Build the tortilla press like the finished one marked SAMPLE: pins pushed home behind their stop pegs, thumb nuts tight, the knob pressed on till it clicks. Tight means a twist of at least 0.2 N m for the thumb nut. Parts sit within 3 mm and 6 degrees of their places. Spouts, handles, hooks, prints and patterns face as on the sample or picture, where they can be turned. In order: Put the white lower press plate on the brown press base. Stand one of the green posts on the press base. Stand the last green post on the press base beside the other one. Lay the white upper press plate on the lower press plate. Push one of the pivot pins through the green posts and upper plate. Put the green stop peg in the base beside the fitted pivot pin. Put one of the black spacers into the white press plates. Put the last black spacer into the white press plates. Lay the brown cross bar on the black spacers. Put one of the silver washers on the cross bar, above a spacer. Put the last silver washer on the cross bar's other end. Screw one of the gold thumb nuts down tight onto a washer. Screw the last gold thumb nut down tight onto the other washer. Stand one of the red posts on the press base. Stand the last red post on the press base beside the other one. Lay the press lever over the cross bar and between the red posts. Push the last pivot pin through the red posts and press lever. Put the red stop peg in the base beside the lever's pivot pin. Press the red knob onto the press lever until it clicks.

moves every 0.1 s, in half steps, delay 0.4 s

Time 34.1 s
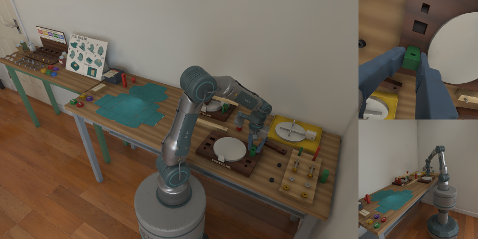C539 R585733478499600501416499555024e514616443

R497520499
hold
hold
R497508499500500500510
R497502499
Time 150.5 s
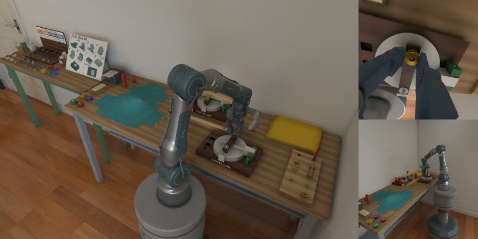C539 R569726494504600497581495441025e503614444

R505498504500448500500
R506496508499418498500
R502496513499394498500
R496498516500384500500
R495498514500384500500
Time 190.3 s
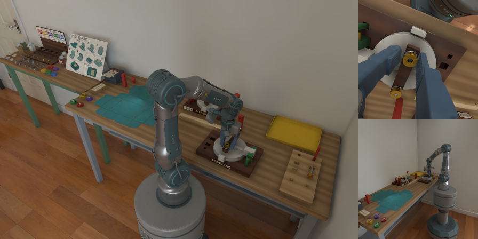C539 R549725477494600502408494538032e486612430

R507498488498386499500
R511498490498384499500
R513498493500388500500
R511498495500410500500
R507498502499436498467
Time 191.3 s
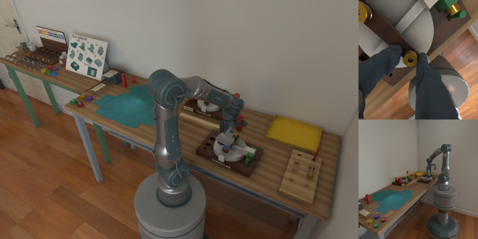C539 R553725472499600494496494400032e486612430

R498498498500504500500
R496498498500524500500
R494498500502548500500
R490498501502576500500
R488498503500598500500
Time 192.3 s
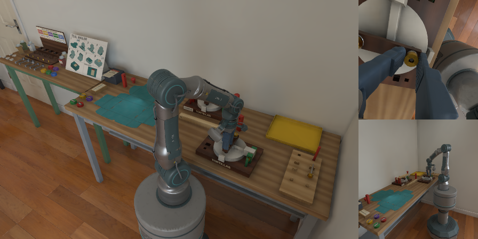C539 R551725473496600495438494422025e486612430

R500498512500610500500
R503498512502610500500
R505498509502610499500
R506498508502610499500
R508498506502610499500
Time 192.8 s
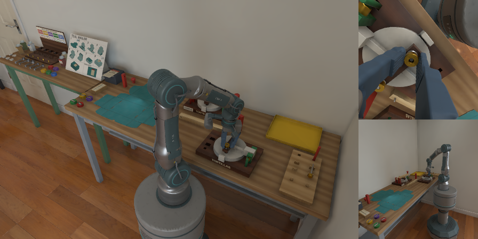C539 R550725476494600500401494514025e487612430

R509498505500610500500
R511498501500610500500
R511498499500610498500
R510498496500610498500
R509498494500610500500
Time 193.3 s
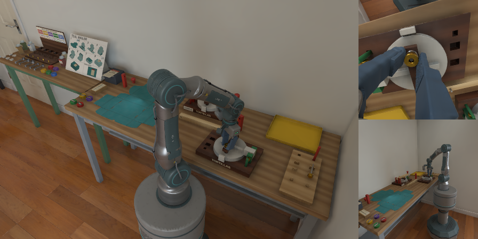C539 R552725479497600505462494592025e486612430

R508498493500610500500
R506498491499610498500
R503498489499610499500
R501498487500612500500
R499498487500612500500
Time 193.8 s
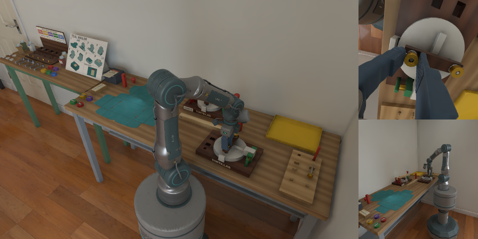C539 R556725478503600504569495572025e486612430

R498498486500610500500
R495498486500606500500
R495498489500586500500
R495498494500562500500
R495498496500534500500
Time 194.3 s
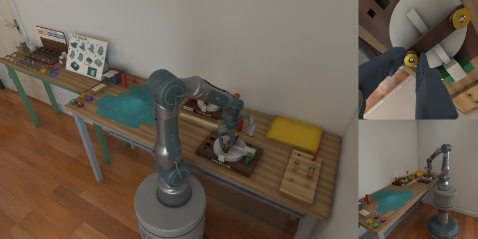C539 R556726475504600499597495477025e486612430

hold
R499498499500502500500
hold
R499498499500500500510
R499498499500500500508
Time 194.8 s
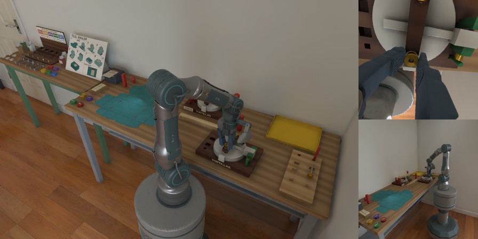C539 R556726473503600497575495434025e486612430

hold
hold
R500498500500496500500
R503498500500474500500
R506498503500448500500
R505496506500420500500
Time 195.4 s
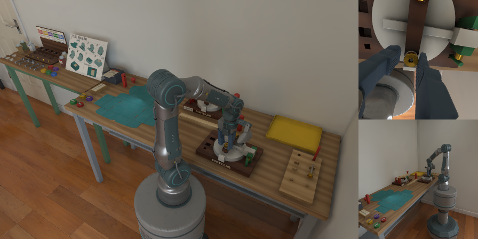C539 R556726473503600497574495433033e486612430

R503496512500396500500
R502498514500384500500
R497498515500382498500
R493498514502384498500
R490498514502384501500
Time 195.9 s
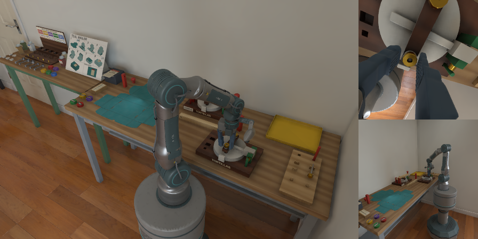C539 R557725474504600498594496465033e487612430

R488498510500382500500
R485498508500382500500
R482498503500382500500
R483498501501384502500
R483498497500384502500
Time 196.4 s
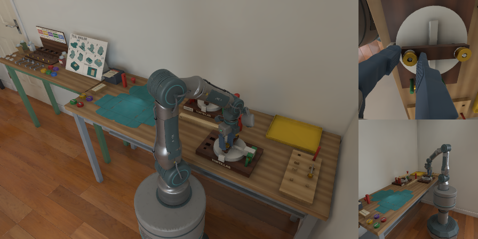C539 R556725478503600504574495567033e487612431

R482498494500382500500
R484498492500382500500
R486498488500384500500
R490498484500384500500
R492498483500382500500
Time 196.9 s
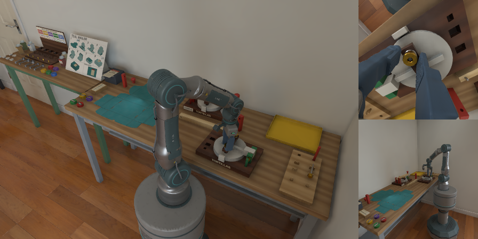C539 R552725479497600505462495592033e486612430

R497498484498382501500
R501498484498384500500
R504498482500384502500
R506498483500382500500
R509498486500382500500
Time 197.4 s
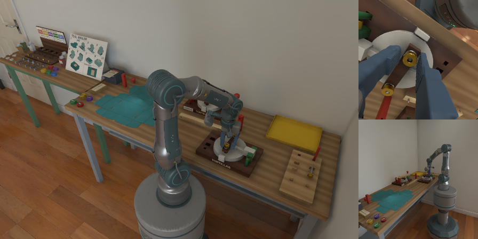C539 R549725476495600501400494507033e486612430

R510498490498384499500
R515498493499384498500
R514498497500386500500
R511498502500408500500
R506498504500434500467
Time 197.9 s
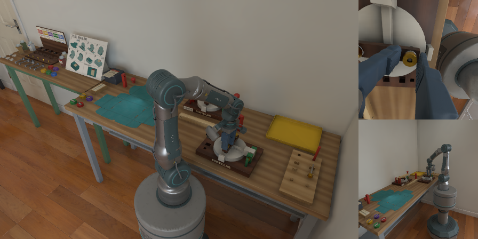C539 R551725472496600496440494420033e486612430

R501498504500464498500
hold
hold
R496498499500504500500
R494498498500524500500
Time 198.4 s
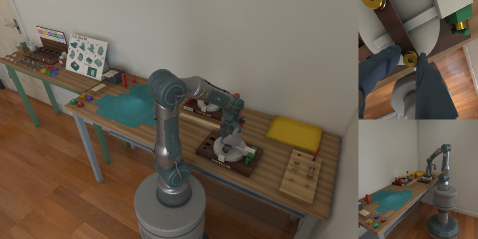C539 R554725472500600495530495405030e486612430

R492498498500552500500
R488498497500582500500
R486498501500604500500
R486498503500616500500
R487498506500618500500
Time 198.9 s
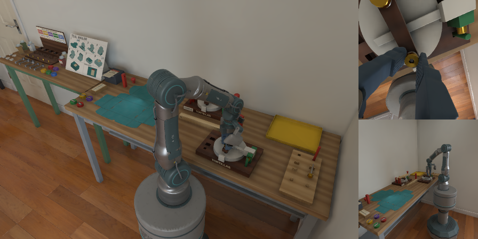C539 R554726472501600495525495403023e486612430

R489498509501616502500
R491498511503616500500
R495498511501618498500
R497498512500618500500
R500498512502616500500
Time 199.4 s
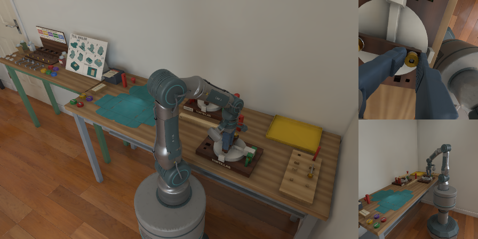C539 R551726473496600495435494424023e487612430

R503498512502616500500
R505498509500618500500
R506498508500618500500
R508498506502616499500
R509498504501616498500
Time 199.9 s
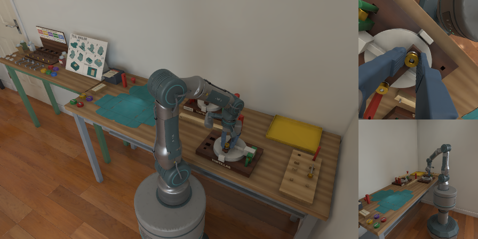C539 R550726476494600501403494524023e487612430

R513498501500618500500
R513498498500618500500
R512498496500618498500
R511498493499616498500
R508498489500616500500
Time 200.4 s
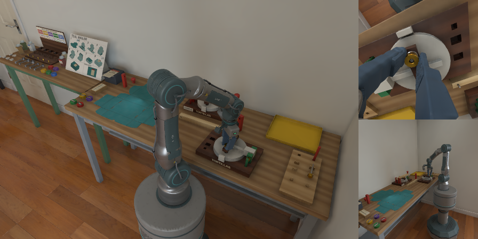C539 R553726479498600505489495599023e487612430

R505498488500618500500
R503498487498618499500
R500498487498616499500
R499498485500616500500
R496498486500614498500
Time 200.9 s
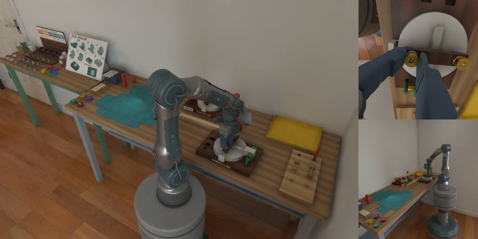C539 R556726477503600503584496554023e486612430

R493498489500594498500
R494498492500566500500
R497498495500536500500
hold
hold
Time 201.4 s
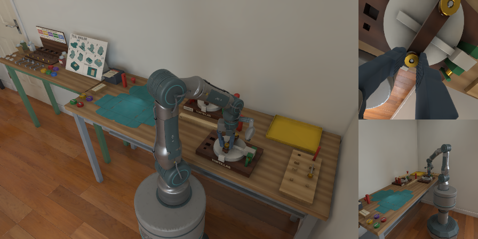C539 R556726474504600498588495452023e486612430

hold
hold
R499498499500500500510
R499498499500500500509
hold
hold
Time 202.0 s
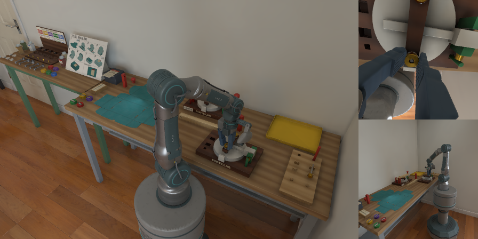C539 R556726473503600497575495434023e486612430

R499498499500496500500
R503498500500476500500
R506498503499450499500
R505498506499418498500
R503498512500394500500
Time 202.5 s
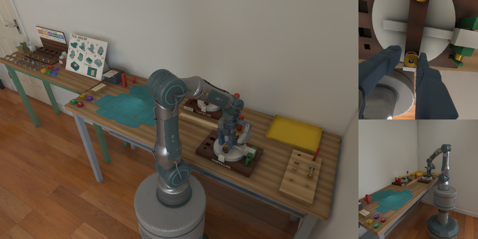C539 R556726473503600497575495434032e486612430

R500498515500384500500
R497498515500382500500
R493496514500384500500
R490496512502384501500
R488498510502382501500
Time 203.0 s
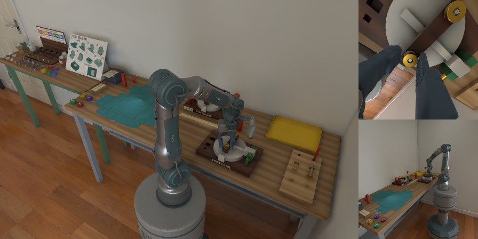C539 R557726476505600500600495508032e487612431

R485498508500382500500
R484498505500382500500
R483498501500384500500
R483498497502384500500
R482498494500382502500
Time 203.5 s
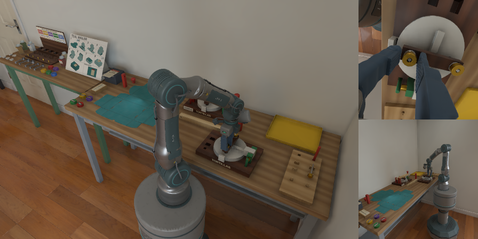C539 R555726479502600504548495588032e487612431

R484498490500382502500
R486498488500384500500
R489498485500384500500
R492498483500382500500
R499500483500382500500
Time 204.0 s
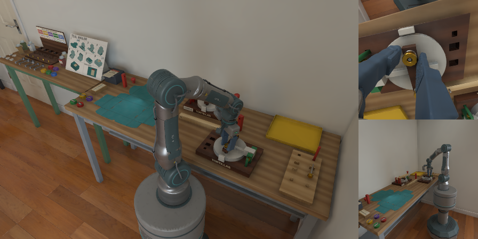C539 R551726479496600504434494575032e486612430

R500498482498384500500
R502498484498384500500
R506498485500382500500
R509498486500382500500
R512498489500384500500
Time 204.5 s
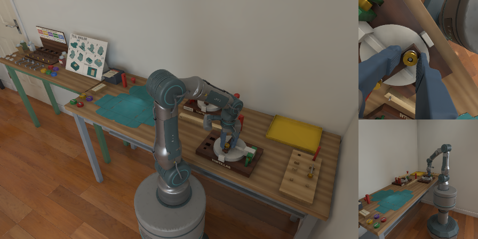C539 R549726474494600499403494475032e486612430

R515498493499384498500
R514498497499386498500
R511498502498408500500
R506498504498434500467
R501498504500464500500
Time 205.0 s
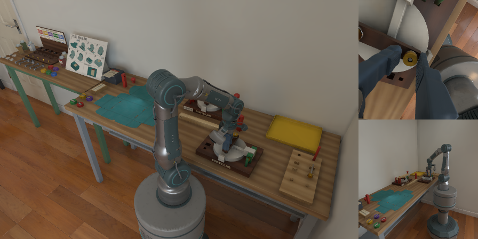C539 R552726472497600495469495405032e486612430

hold
hold
R498498499501506498500
R494498498501526498500
R492498498500550500500
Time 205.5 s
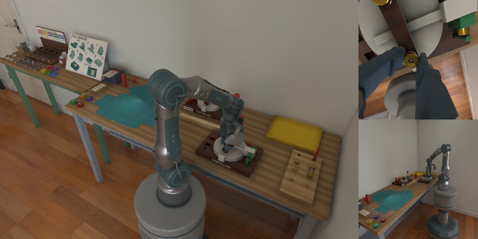C539 R554726472501600495532495405025e487612431

R488498498500580500500
R486498501500604500500
R486498503500616500500
R487498506501618502500
R489498509501618502500
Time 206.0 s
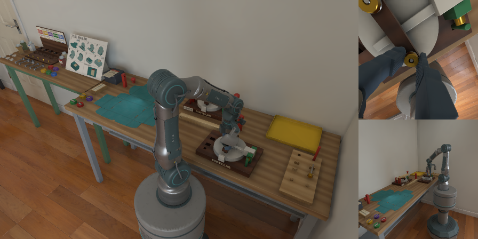C539 R553726472500600494505494400025e486612430

R492498510500616500500
R495498511500616500500
R497498512500618500500
R500498512502618500500
R503498512502616500500
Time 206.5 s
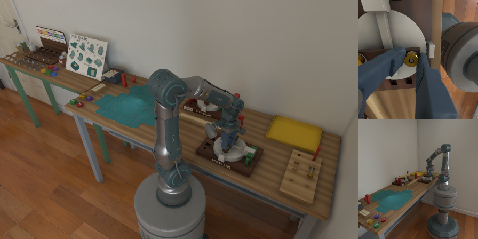C539 R550726474494600497414494449025e487612431

R505498509500616500500
R507498508500618500500
R508498506502618499500
R509498504501616498500
R511498500500616500500
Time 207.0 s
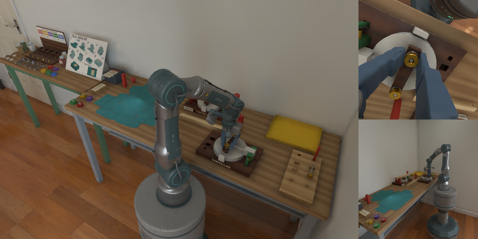C539 R550726477494600503416494554025e487612431

R511498498500618500500
R512498496500618498500
R511498493499616498500
R509498491499616498500
R505498488500618500500
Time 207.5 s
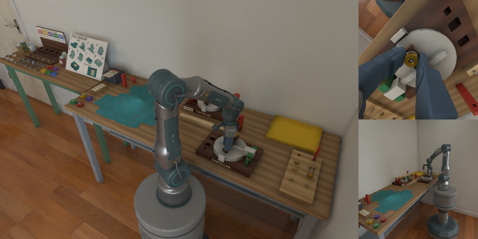C539 R554726479499600505511495599024e487612430

R504498485500618500500
R500498485500618500500
R499498485500616500500
R496498486500612500500
R493498489500594500500
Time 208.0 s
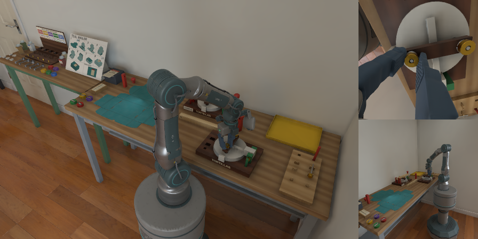C539 R556726477504600502594495534023e486612430

R494498492500568500500
R495498496500536500500
hold
hold
R497498500500500500510
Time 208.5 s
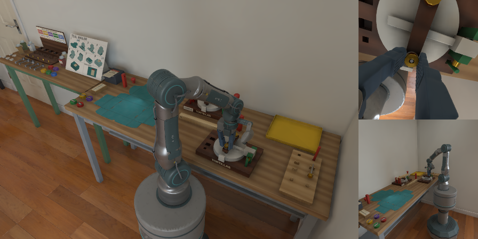C539 R556726473504600497581495441023e486612430

R497498500500500500509
hold
hold
R499498499500496500500
R503496500500474500500
R507496502500448500500
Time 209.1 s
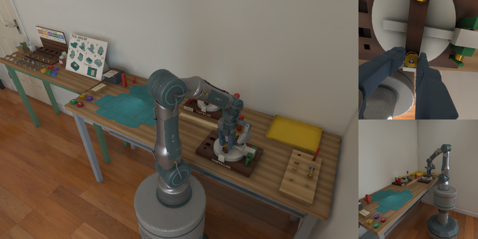C539 R556726473504600497574495433033e486612430

R508498507500420500500
R503498512500396500500
R500498515500384500500
R497498515500382498500
R493498514500382498500
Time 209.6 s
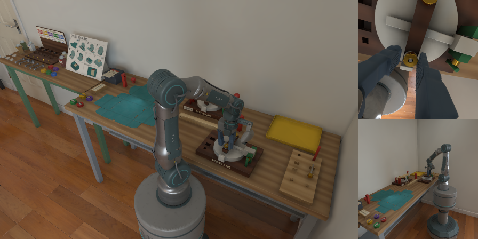C539 R556726474504600497586495449032e487612430

R491496512502384501500
R488498510502384501500
R485498508500382500500
R482498506500382500500
R481498502500384500500
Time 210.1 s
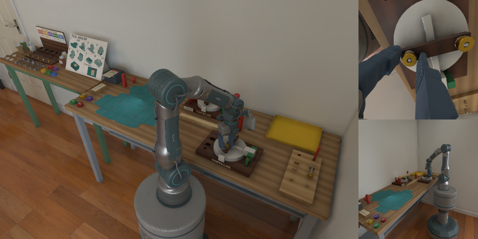C539 R556726478504600503581495559032e487612431

R483498495500384500500
R484498494500382502500
R484498490500382502500
R486498488500384500500
R489498485500384500500
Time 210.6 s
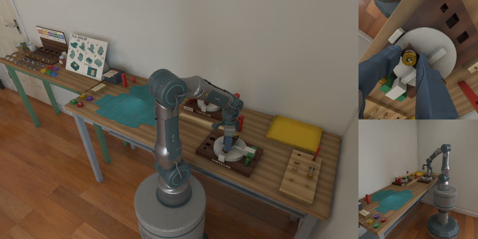C539 R552726480499600505484495599032e486612430

R492498483500382500500
R498498481501382502500
R500498482498384500500
R504498484498384500500
R505498487500382500500
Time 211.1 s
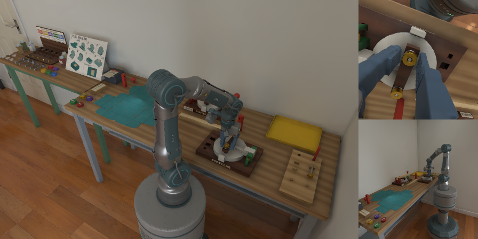C539 R549726477495600502405494529032e486612430

R511498487500382500500
R512498489500384500500
R514498492499384498500
R513498496499386498500
R511498502500406500500
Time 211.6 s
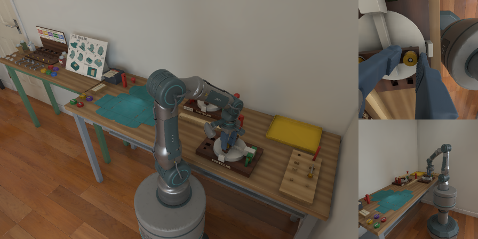C539 R550726473495600497431494427032e486612430

R506498506500434500467
R501498504500466500500
hold
hold
R498498499501500498500
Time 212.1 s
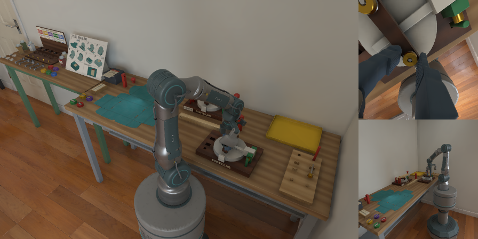C539 R554726472500600495517495402032e486612430

hold
R498498499500504500500
R496498499500524500500
R492498498500550500500
R488498497500582500500
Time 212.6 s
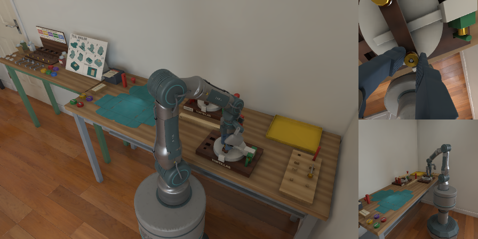C539 R554726472501600495531495405025e486612430

R486498501500606500500
R486498503500614500500
R487498506500616500500
R489498509501618502500
R492498510501618501500
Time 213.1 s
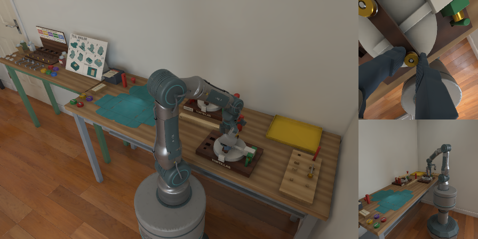C539 R553726472499600495495495400025e486612430

R495498511500616500500
R497498512500616500500
R500498512500616500500
R503498512502618500500
R505498511502618499500
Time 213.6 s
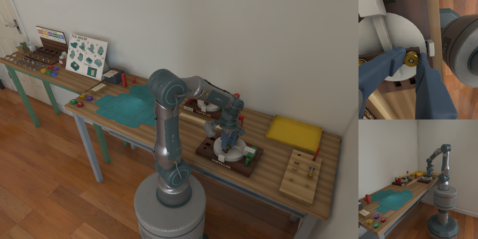C539 R550726474494600498405494469025e487612431

R506498508502616499500
R508498506500616500500
R510498503500618500500
R511498500501618498500
R511498498500616498500
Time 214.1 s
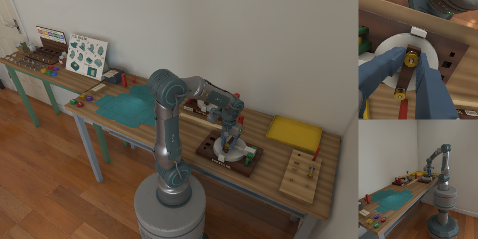C539 R551726478495600503423494563025e487612431

R510498496500616500500
R511498493500614500500
R507498492500592500500
R503498495499566498500
R501498496499536499500
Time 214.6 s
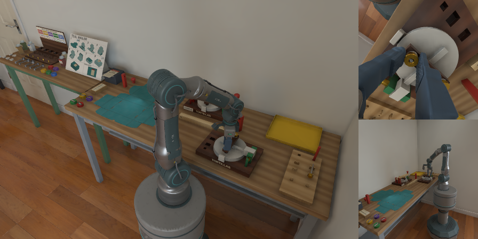C539 R554726479501600505532495595025e486612430

hold
hold
hold
hold
hold
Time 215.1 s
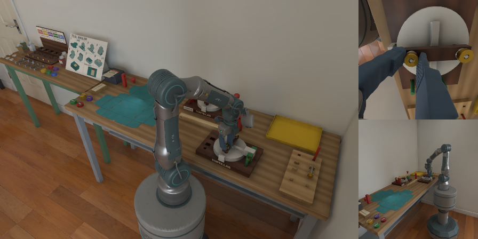C539 R556726477504600503582495558025e486612430

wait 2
R499498494500524500500
R500498493500548500500
R500498491500554500500
R500498494500550500500
R499498496500532500500
R498498498
hold
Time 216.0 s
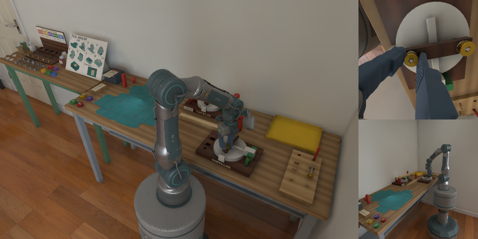C539 R556726477504600502591495542025e486612430

hold
R499498496500524500500
R499498494500546500500
R499498492500554500500
R498498492500552500500
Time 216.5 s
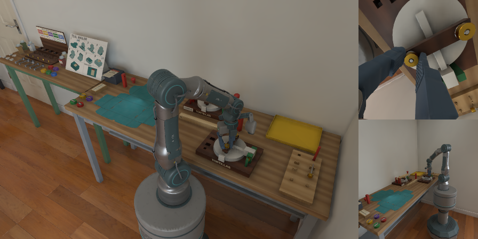C539 R556726476505600501598495519025e486612430

R498498496500532500500
R498498498500510500500
hold
hold
R499498496500524500500
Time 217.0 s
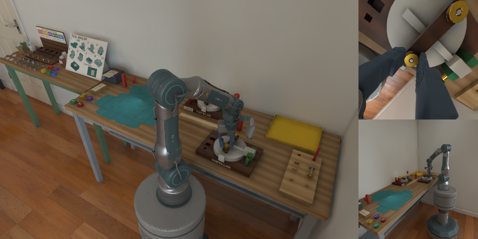C539 R556726475505600499598495479024e486612430

R498498492500548500500
R495498493500554500500
R495498494500550500500
R495498496500532500500
hold
